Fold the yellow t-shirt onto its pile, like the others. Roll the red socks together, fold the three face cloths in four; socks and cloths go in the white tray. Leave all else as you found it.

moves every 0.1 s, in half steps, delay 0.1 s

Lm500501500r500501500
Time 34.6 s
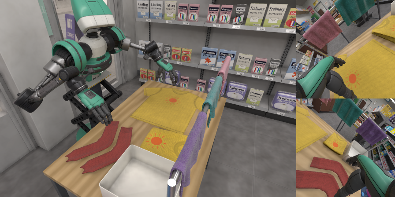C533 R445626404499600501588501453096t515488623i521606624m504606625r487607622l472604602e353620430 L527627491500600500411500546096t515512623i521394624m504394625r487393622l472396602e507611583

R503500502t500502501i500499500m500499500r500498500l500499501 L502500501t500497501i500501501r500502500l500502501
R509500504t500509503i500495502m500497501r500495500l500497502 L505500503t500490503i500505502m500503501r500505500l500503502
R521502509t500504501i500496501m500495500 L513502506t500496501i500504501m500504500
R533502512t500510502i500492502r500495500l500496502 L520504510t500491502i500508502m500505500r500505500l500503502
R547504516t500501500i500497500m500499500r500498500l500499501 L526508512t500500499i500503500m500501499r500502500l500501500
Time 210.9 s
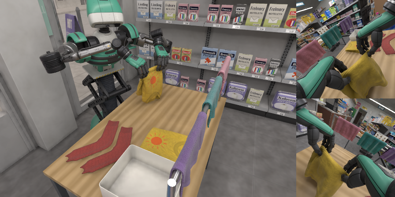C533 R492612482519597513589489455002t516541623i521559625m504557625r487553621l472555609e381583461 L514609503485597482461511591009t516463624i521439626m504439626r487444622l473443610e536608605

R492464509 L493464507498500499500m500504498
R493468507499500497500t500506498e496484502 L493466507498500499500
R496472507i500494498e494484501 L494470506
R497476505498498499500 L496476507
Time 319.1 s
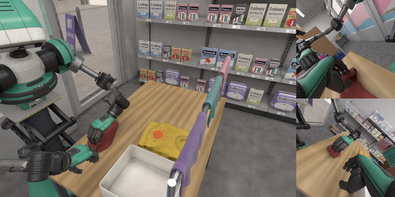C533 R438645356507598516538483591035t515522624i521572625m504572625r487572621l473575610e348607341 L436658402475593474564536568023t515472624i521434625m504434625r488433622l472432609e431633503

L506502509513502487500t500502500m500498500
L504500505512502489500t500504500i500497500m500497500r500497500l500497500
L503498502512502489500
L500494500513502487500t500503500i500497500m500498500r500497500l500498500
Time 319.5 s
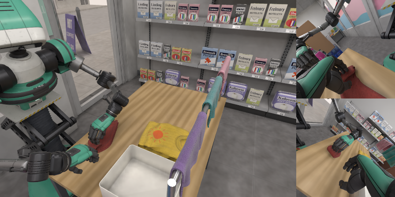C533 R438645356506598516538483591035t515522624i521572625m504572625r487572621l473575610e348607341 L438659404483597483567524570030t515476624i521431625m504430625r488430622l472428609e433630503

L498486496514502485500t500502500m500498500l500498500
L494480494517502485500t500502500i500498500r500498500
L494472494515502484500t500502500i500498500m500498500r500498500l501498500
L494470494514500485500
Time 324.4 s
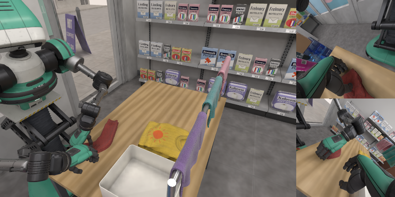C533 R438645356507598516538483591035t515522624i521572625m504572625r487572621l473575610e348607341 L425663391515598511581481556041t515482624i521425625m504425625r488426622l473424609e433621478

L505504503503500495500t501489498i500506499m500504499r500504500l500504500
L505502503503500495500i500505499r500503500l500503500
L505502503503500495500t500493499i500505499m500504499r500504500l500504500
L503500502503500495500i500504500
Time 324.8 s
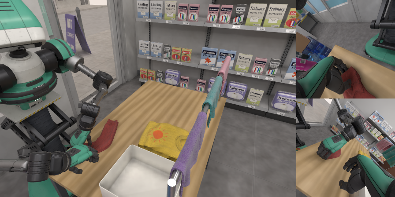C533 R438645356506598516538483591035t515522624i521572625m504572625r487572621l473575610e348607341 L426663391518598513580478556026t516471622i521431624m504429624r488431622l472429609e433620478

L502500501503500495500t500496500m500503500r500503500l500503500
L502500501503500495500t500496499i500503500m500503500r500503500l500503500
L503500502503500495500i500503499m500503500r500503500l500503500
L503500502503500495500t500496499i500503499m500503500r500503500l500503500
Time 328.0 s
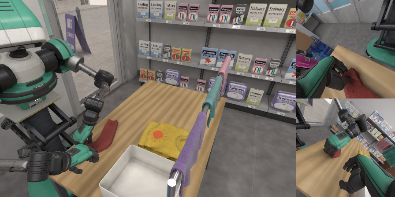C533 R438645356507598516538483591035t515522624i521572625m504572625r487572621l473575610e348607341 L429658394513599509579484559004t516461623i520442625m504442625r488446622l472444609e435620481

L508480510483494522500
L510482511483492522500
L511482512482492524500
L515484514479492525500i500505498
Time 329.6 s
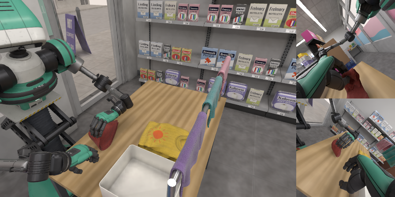C533 R438645356506598516538483591035t515522624i521572625m504572625r487572621l473575610e348607341 L437649402459575448547566558004t516460623i521442625m504442625r488446622l472444609e425639507

L502500501495498504500
hold
hold
L499500502
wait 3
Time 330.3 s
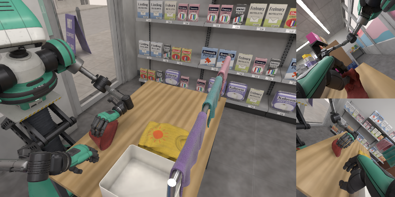C533 R438645356506598516538483591035t515522624i521572625m504572625r487572621l473575610e348607341 L438649403457572445544569557004t516460623i521442625m504442625r488446622l472444609e424640508

L501502503499498502500
L502504504496498502500
L505508508495496504500
L506510509492494505500
L509512513494494506500
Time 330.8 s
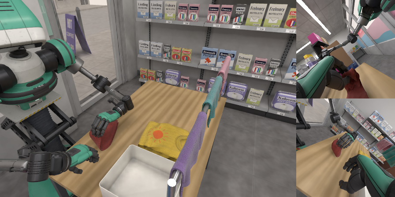C533 R438645356506598516538483591035t515522624i521572625m504572625r487572621l473575610e348607341 L438650403457570443543571556004t516460623i521442625m504442625r488446622l472444609e423641509

L509510513495494504500
L509506513
L507506512500496500500
L509506513500494500500
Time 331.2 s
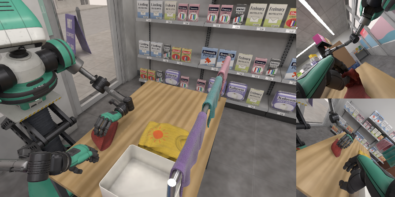C533 R438645356506598516538483591035t515522624i521572625m504572625r487572621l473575610e348607341 L440652406457567439538574555004t516460623i521442625m504442625r488446622l472444609e420643511

L509506515500494500500
L511506516500494500500
L512506518500494500500
L511506516
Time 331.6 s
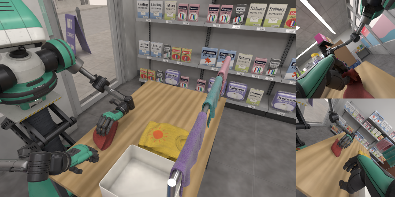C533 R438645356506598516538483591035t515522624i521572625m504572625r487572621l473575610e348607341 L442653409460567438536574557003t515460623i521442625m504442625r488446622l472444609e419643514

L509504515500496500500e499496516
L509504513500496500500e500496514
L507504512500496500500
L505502508
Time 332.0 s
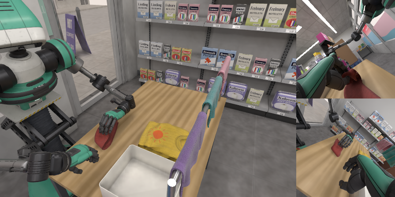C533 R438645356507598516538483591035t515522624i521572625m504572625r487572621l473575610e348607341 L444654412462567436534574558003t515460622i521442625m504442625r488446622l472444609e419643517

L504500505
L502500504
hold
hold
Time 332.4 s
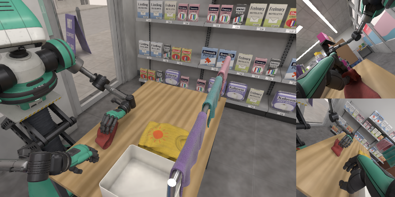C533 R438645356506598516538483591035t515522624i521572625m504572625r487572621l473575610e348607341 L445655413462567436534574558003t515460622i521442625m504442625r488446622l472444609e419643518

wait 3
L498500499
L498500496501500498500
L495502492504500498500
L494504491505500496500
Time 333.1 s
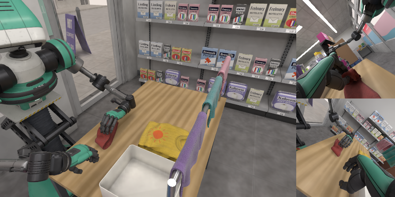C533 R438645356506598516538483591035t515522624i521572625m504572625r487572621l473575610e348607341 L445655412463568436534574558003t515460622i521442625m504442625r488446622l472444609e419643517

L492504490508500495500
L492506490508500495500
L495504490508500495500
L495506490505498496500
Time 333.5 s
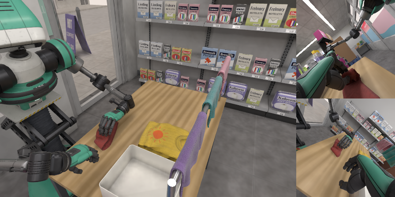C533 R438645356506598516538483591035t515522624i521572625m504572625r487572621l473575610e348607341 L444656410465572440536570562003t515460623i521442625m504442625r488446622l472444609e420642517

L495504492504498498500
L495502497504500498500
L498500499507500497500t500497499i500503499m500501499r500498500l500498500
L500498500508500495500t500503501i500499500m500498500r500494500l500494500
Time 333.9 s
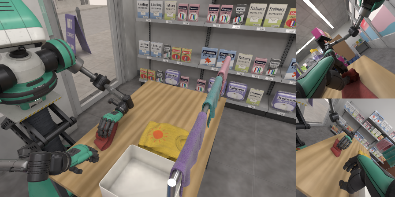C533 R438645356506598516538483591035t515522624i521572625m504572625r487572621l473575610e348607341 L443657409467575442537567564004t515460623i521442625m504442625r488446622l472444609e420642517

L502498501512500493500t500507502i500497501m500496501r500492500l500494500
L502498504516500489500t500508502i500496501m500496501r500493500l500493500
L501498506522500488500t500508501i500496500m500496500r500495500l500495500
L502496504523500486500t500504500i500498500m500499500r500498500
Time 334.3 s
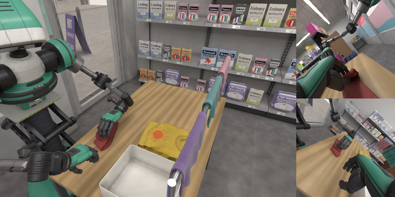C533 R438645356506598516538483591035t515522624i521572625m504572625r487572621l473575610e348607341 L443657410471581450541558571014t515467624i521438626m504438626r488438622l472437609e422640517

L502496504523500486500t500503500i500497500m500498500r500497500l500497500
L502498504522500488500m500498500
L503498507518500490500t500502500i500497500m500497500r500497500l501497500
L503500509515502491500t500502500
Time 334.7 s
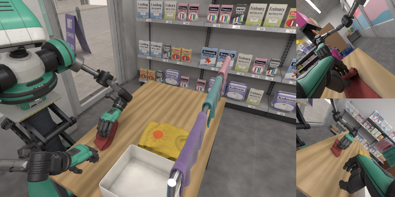C533 R438645356506598516538483591035t515522624i521572625m504572625r487572621l473575610e348607341 L444657411479591463545542579021t515471624i521435626m504435625r488435622l472433609e426635518

L505500510515500491500t500503500i500497500m500497500r500497500l500497500
L505500510515500491500i500498500e517478504
L505500510515500491500t500503500i500497500m500497500r500497500l500497500
L505500510515500491500
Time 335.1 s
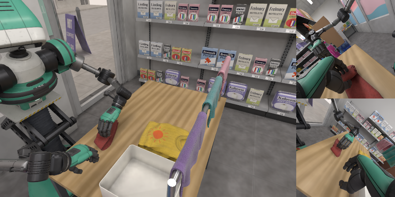C533 R438645356506598516538483591035t515522624i521572625m504572625r487572621l473575610e348607341 L446658414485595473548531582026t515474624i521432626m504432625r488432622l472430609e429632518

L503502507514500493500t500503500i500497500m500497500r500497500l500497500
L501500503514500493500
L498494499515500491500t500503500i500498500m500498500r500498500l500497500
L498486496516500489500m500498500r500498500
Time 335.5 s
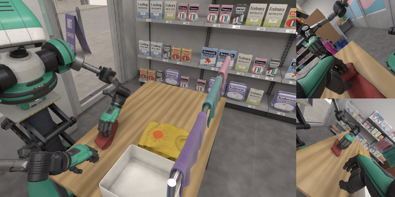C533 R438645356506598516538483591035t515522624i521572625m504572625r487572621l473575610e348607341 L446658415490598483549519585032t515477624i521429626m504429625r488429622l472427609e432629517

L497478493519500489500t500503500i500498500m500498500r500498500l500498500
L495470492519500489500l500498500
L495466492519500489500t500502500i500498500m500498500r500498500l500498500
L495468492515502491500t500502500i500498500l500498500
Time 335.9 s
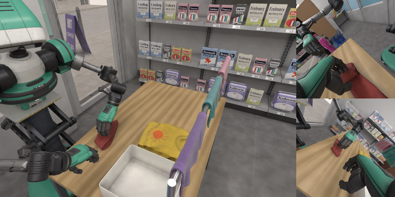C533 R438645356506598516538483591035t515522624i521572625m504572625r487572621l473575610e348607341 L446653414498600496550504587037t515479624i521427626m504427625r488427622l472424609e435625513

L496474495512502493500t500502500i500498500m500498500r500498500l500498500
L498482496508500495500
hold
L500496500
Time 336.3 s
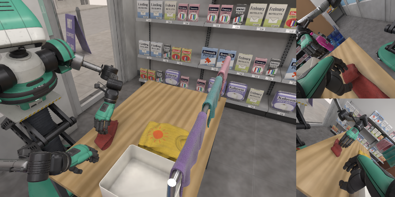C533 R438645356506598516538483591035t515522624i521572625m504572625r487572621l473575610e348607341 L446649414503600504550495586041t515481624i521425626m504425625r488425622l472422609e438621509

hold
hold
hold
L496500495503502499500t500501500i500499500m500499500r500499500
L493500488504504498500l500499500
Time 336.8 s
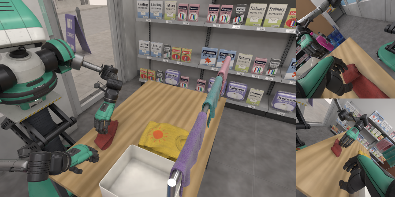C533 R438645356506598516538483591035t515522624i521572625m504572625r487572621l473575610e348607341 L446649414503600504550495587041t515481624i521425626m504425625r488425622l472422609e438621508

L488500478505506496500
L485502471505508496500t500501500i500499500l500499500
L482504465508510495500
L482504462509512494500m500499500r500499500l500499500
